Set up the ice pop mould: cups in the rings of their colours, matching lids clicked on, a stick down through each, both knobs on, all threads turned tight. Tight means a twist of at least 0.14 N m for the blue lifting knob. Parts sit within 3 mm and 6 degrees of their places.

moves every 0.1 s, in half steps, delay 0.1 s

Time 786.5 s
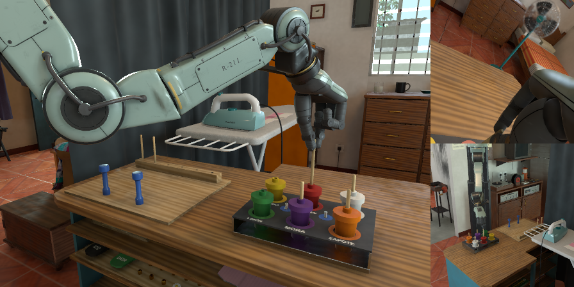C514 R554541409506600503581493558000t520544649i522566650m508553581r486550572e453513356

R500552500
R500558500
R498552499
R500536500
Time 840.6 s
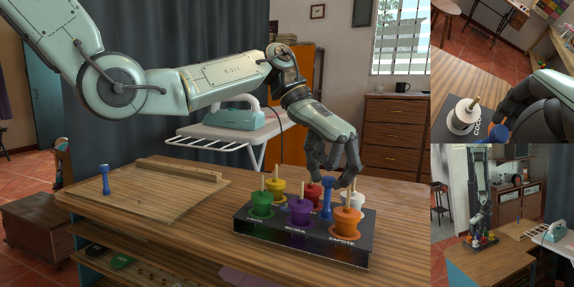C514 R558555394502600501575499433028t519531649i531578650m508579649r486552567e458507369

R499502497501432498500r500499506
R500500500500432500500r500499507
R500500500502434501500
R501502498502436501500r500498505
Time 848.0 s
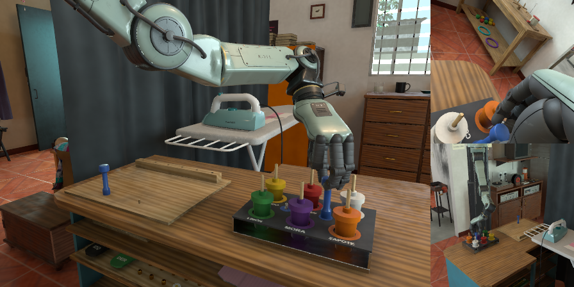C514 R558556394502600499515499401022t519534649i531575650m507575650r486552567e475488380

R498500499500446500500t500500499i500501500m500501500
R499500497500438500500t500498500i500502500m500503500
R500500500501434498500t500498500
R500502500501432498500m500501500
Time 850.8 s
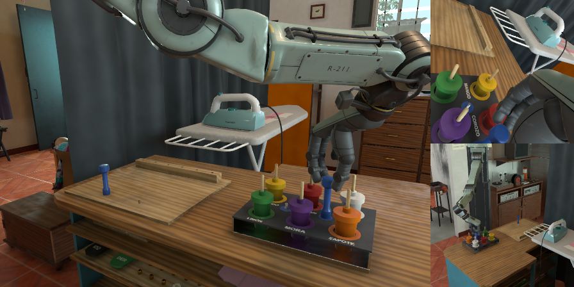C514 R558556394498600501470498595028t519532648i531579650m508580650r486549579e489484352

R500498500500496500500
hold
hold
R498504499t500501500i500498500m500497500
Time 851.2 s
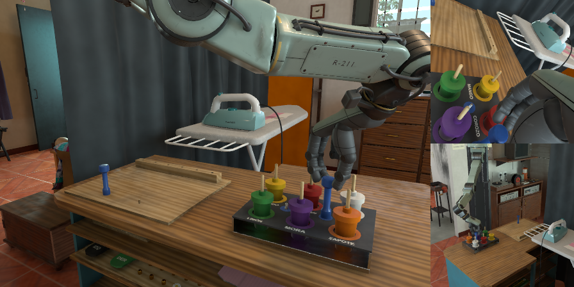C514 R558555394498600501466498594028t519532648i531579650m508580650r486549579e492480353

R500506500t500504500i500495500m500495500
R500504500
Rt500500501i500495500m500495500
Rt500498500i500495500m500499500
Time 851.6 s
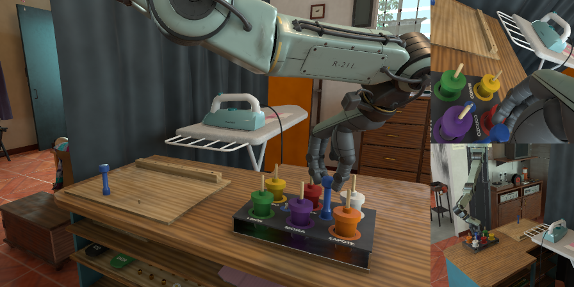C514 R558556393497600501466498594022t520534648i531575650m508576650r486549579e492480353

R500500500500502500500t500502499i500499499m500499499
R500502500500514500500t501511497i499497498m499496498r500500498
R500502500500530500500t502518496i499495498m499493497r500500496
R500498500500540500500t502514497
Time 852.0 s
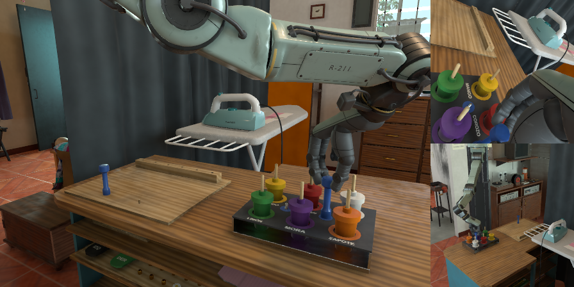C514 R558556394497600501473499596020t519535648i531574649m508574649r486549578e490483352

R500498500500548500500t502515496i499493498r500500497
R499500502500554500500t502516495i498492497m500492497r500500497
R499500502500560500500t502517495r500500497
R500500500501566498500r500501497
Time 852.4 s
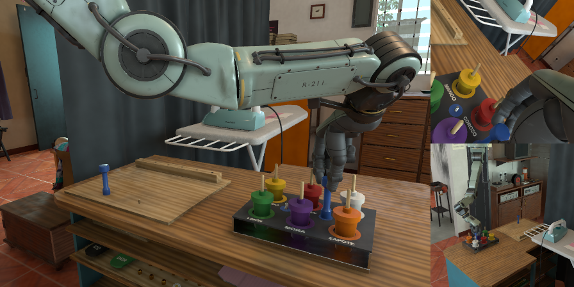C514 R558556393497600501511499599019t519536648i531573649m508574649r486549574e478497349

R500498500501568498500i499492498r500501497
R499498502500568500500
R499500502500568500500r500501497
R499500502501568498500
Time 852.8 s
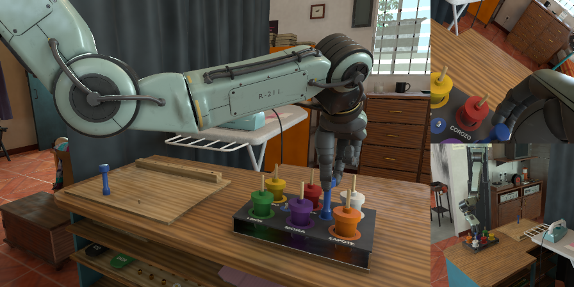C514 R558556394498600503559499581019t519536648i531573649m508574649r486550570e462509349

R499500502501566498500
R499500502498562499500r500501498
R499500502498562499500
R500500500500562500500
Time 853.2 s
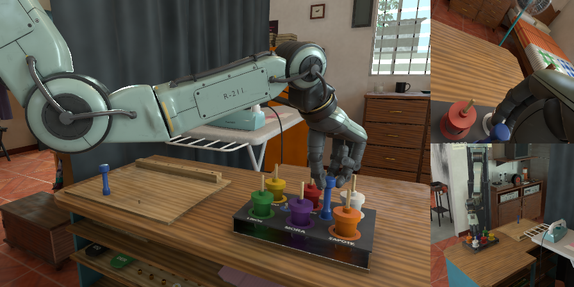C514 R558556394500600503591498543019t519536648i531573650m508574649r486551568e452515351

R500500500500562500500
R499500502498562499500
R499498502497564501500
R502498501497564501500
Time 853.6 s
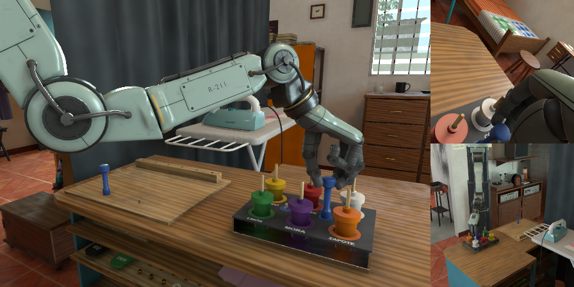C514 R557556394502600503600498496019t519536648i531573650m508574649r486551567e448516355

R502500501498566499500
R500498500498568499500
R500498500499568502500
R502500501499568502500
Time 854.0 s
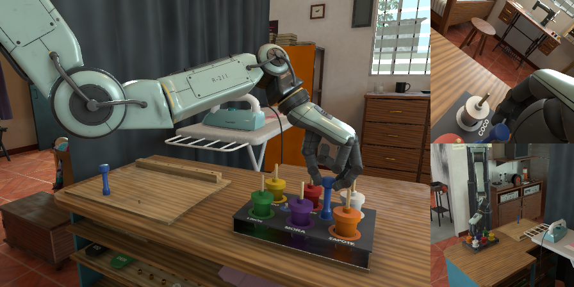C514 R557556394503600502585498448019t519536648i531573650m508574649r486551567e452512362

R500498500499570502500
R500498500499570502500
R500498500497566501500
R500498500499560502500
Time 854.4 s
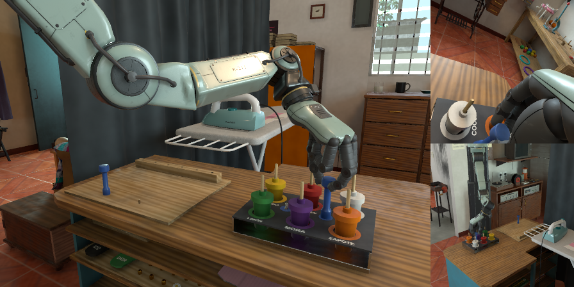C514 R558556394504600500548499412019t519536648i531573650m508574649r486551567e462503372

R502500501499554502500
R500498500499546502500
R500498500499534502500
hold
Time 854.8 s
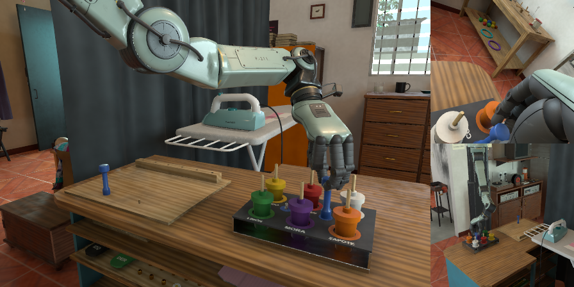C514 R558556394503600498511498401019t519536648i531573650m508574649r486551567e474490380

R500498500502504501500
hold
Rt504517495
hold
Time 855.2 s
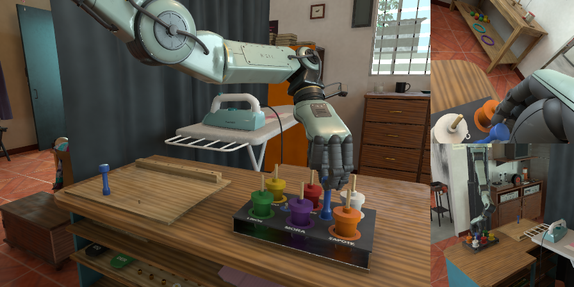C514 R558556394503600499507499400019t519536648i531573650m508574649r486551567e477486381

hold
R500496500
hold
hold
R500494500t502511497i499495498m500495498
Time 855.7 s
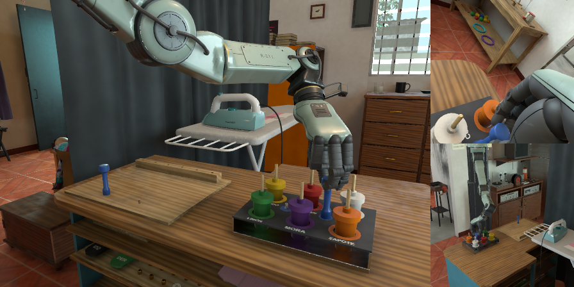C514 R558556394503600499507499400019t519536648i531573650m508574649r486551567e477486381

R500494500500498500500t501503500i500499500m500499500
R500494500500486500500t500499500i500501500m500501500
R500494500500470500500
R500496500500456500500t500499499m500501499
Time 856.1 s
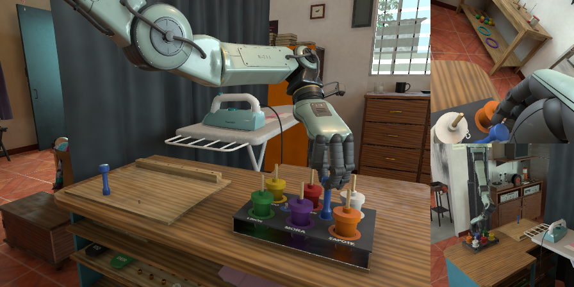C514 R558556394503600499515499401022t519534649i531575650m508576650r486551567e475488380

R498500499500446500500i500501500
R498502499500438500500t500498500i500502500m500502500
R498502499500434500500m500502500
R500502500501432498500t500499500
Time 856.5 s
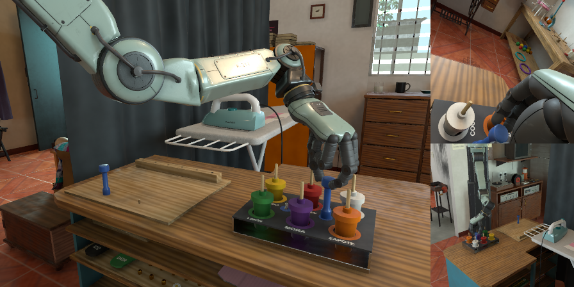C514 R558555394502600500555499416025t519533648i531576650m508577650r486551567e464501373

R500502500501432498500i500503500m500502500r500498505
R499502497500432500500r500499506
R499502497500432500500t500500501r500499506
R500502500503434499500r500499507
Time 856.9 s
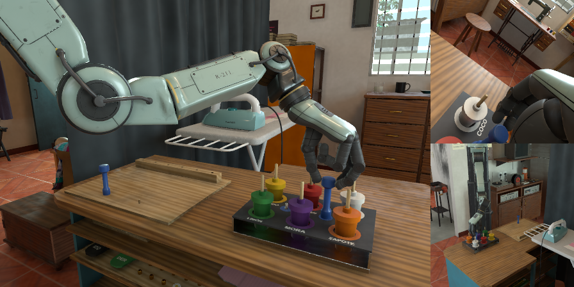C514 R558555394502600501589499455028t519533648i531579650m508579650r486550572e453511364

R500502500503434499500r500499506
R501500498500436500500r500499505
R501500498500438500500
R500502500502438501500
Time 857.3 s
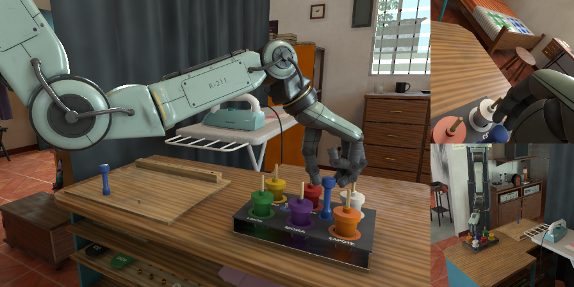C514 R558555394502600501600498504028t519532649i531579650m508580650r486549579e448515356

R500504500502438501500
R500502500502438501500
R500502500501438503500
R501502498501438503500
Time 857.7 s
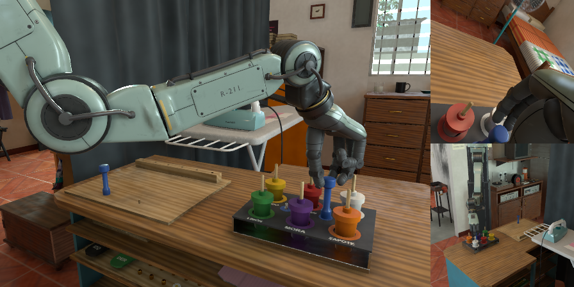C514 R557555394501600502587498549028t519532649i531579650m508580650r486548579e451515352

R501500498501436503500
R500500500501432503500
R500500500501432503500
R500500500501432503500
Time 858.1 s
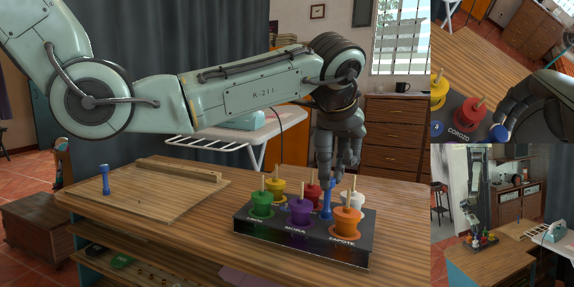C514 R557555394499600502553499585028t519532649i531579650m508580650r486548579e461510349

R500500500501432503500
R500500500499432502500
R500500500499438502500
R500498500499446502500
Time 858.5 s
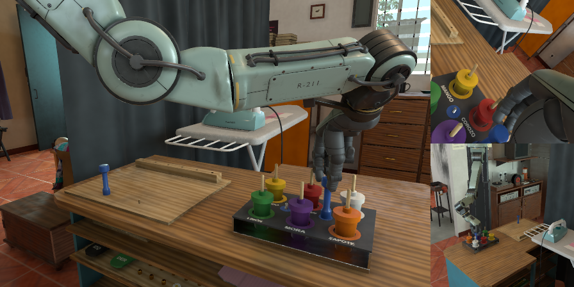C514 R558556394498600501504499600028t519532649i531579650m508580650r486548579e476499349

R500498500500452500500
R500498500500458500500
R500498500499470502500
R500498500499486502500
